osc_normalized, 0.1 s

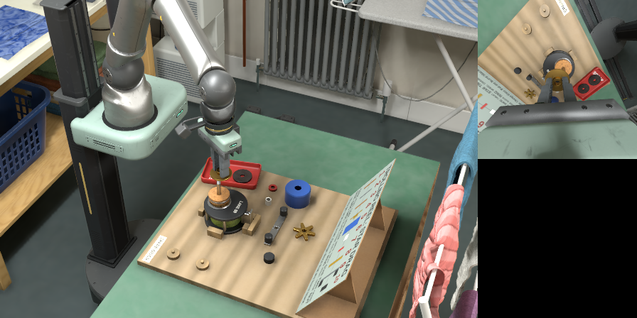R 476 -269 197, 1 0 -100, -86 52 -1, 19. Camera 992 -1269 1190, -32 69 -65, 91 42 -1

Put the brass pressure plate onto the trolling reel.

[-0.026, 0.016, -0.003, 0.000, 0.000, 0.000, 0.69]
